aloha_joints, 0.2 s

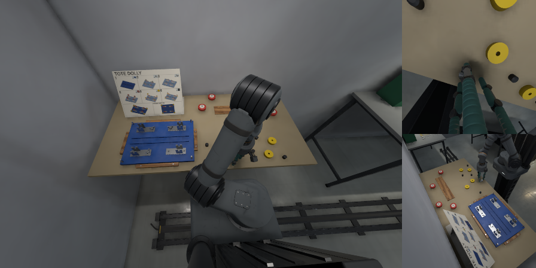R joints -68 112 29 131 -7 24 -116, 316 -50 21, -1 1 -100, 92 -40 -2, 53. Torso joints 731. Base. Camera 11 164 734, 56 -4 -83, -6 -100 0
[-1.188, 1.961, 0.505, 2.289, -0.122, 0.419, -2.028, 0.42, 0.731, 0.000, 0.000, 0.000]

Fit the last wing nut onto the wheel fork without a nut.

[-1.192, 1.965, 0.513, 2.293, -0.116, 0.401, -2.023, 0.42, 0.731, 0.000, 0.000, 0.000]
